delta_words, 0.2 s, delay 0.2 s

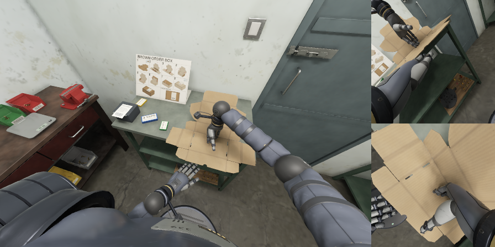R 137 581 340, 1 77 -64, -2 64 77, 96, tips 15 -13 123, 21 102 126, 4 103 125, -13 107 121, -28 104 102. L 2 699 178, 21 95 24, -64 32 -70, 30, tips 55 -104 74, 27 -143 97, 4 -153 102, -18 -145 97, -39 -120 89. Base. Head 15 50. Camera 1473, 0 77 64, 100 0 0

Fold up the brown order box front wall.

R right 1 down 13 near 2 tipaway 0t500500500i500507498m500505500r501501500l501500500 L right 6 up 31 away 14 tipaway 0 close 1t501500500i500500500m500500500l499497496
